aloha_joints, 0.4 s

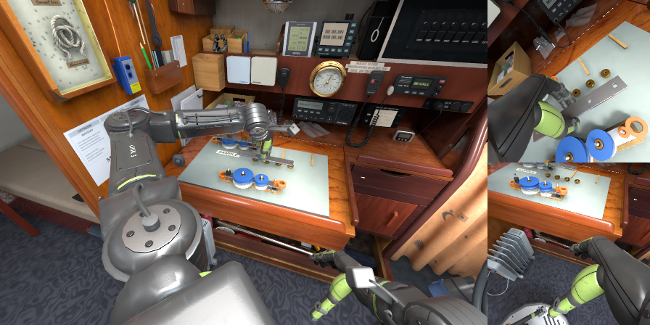R joints 24 -7 -44 119 -146 101 -145, 282 141 63, -42 30 -86, 73 67 -12, 96, tips 15 -12 123, 21 106 124, 4 106 125, -13 107 122, -28 104 102. L joints 87 93 -88 112 56 -72 66, 417 524 106, 1 0 -100, -75 -67 -1, 21, tips 15 -29 124, 24 -65 125, 6 -65 125, -10 -43 56, -22 -42 51. Torso joints 347. Base. Head 59 38. Camera 65 78 528, 40 67 -62, 86 -51 0
[1.524, 1.622, -1.536, 1.949, 0.975, -1.255, 1.156, 0.22, 0.015, -0.029, 0.124, 0.024, -0.065, 0.125, 0.006, -0.065, 0.125, -0.010, -0.043, 0.056, -0.022, -0.042, 0.051, 0.418, -0.114, -0.769, 2.085, -2.550, 1.760, -2.526, 1.00, 0.015, -0.012, 0.123, 0.021, 0.106, 0.124, 0.004, 0.106, 0.125, -0.013, 0.107, 0.122, -0.028, 0.104, 0.102, 0.347, 0.000, 0.000, 0.000, 1.037, 0.672]

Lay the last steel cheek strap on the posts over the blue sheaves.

[1.545, 1.809, -1.635, 2.153, 0.924, -1.214, 1.208, 0.07, 0.016, -0.045, 0.120, 0.022, -0.057, 0.123, 0.006, -0.057, 0.122, -0.010, -0.043, 0.056, -0.022, -0.042, 0.051, 0.418, -0.113, -0.771, 2.085, -2.550, 1.758, -2.525, 1.00, 0.015, -0.012, 0.123, 0.021, 0.106, 0.124, 0.004, 0.106, 0.125, -0.013, 0.107, 0.122, -0.028, 0.104, 0.102, 0.348, 0.000, 0.000, 0.000, 1.037, 0.671]
